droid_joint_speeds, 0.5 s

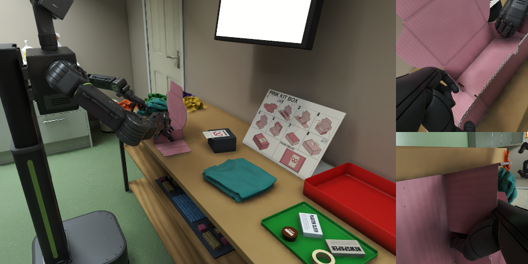R joints 44 46 -73 101 54 -33 -58, 521 -108 777, 65 -3 -76, -11 98 -14, 0, tips 15 31 104, 18 40 105, 3 39 104, -10 37 100, -22 38 91. L joints 35 60 -58 123 43 -50 39, 446 156 843, 0 -16 -99, -89 44 -7, 32, tips 12 -9 91, 13 -70 92, 5 -36 63, -8 -34 56, -18 -32 50. Torso joints 703. Base. Camera -6 -1306 1379, 45 80 -40, 87 -49 0

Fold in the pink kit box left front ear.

[0.00, 0.00, 0.00, 0.00, 0.00, 0.00, 0.00, 1.00, 0.000, 0.000, 0.000, 0.000, 0.000, 0.000, 0.000, 0.000, 0.000, 0.000, 0.000, 0.000, 0.000, 0.000, 0.000, 0.03, -0.17, -0.10, -0.39, 0.10, 0.21, -0.31, 0.60, 0.000, 0.000, 0.000, 0.000, 0.000, 0.000, 0.000, 0.000, 0.000, 0.000, 0.000, 0.000, 0.000, 0.000, 0.000, 0.000, 0.000, 0.000, 0.000]
